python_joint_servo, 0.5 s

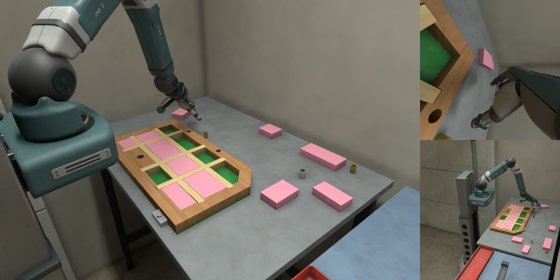R joints -24 49 114 -33 -51, 595 216 71, 53 -28 -80, 47 88 0, 61, tips 15 -5 124, 15 99 125, 6 44 74. Torso joints 745. Base. Camera -65 -625 524, 58 66 -48, 74 -67 -5
arm.servo_j([-0.413, 0.848, 1.997, -0.582, -0.893])
arm.gripper.move(0.061)
arm.move_thumb(0.015, -0.005, 0.124)
arm.move_index(0.015, 0.099, 0.125)
arm.move_middle(0.006, 0.044, 0.074)
torso.move(0.745)
base.move(0.000, 0.000, 0.000)

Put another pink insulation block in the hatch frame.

arm.servo_j([-0.572, 0.970, 1.688, -0.391, -0.895])
arm.gripper.move(0.060)
